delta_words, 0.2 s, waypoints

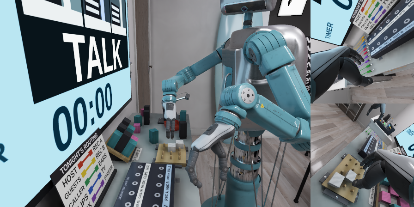R 70 376 844, 1 100 2, -16 2 -99, 52, tips 15 13 124, 21 82 126, 4 79 126. L 133 317 432, 10 94 -33, 96 0 28, 58, tips 15 -10 124, 21 -83 125, 4 -84 125. Base. Camera 482, 0 27 96, 100 1 0

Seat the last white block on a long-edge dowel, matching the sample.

R right 5 up 33 away 31 cw 4 tipleft 1 open 6t500497500i500502500m500505500 L right 0t500500500i500500500 B500500500
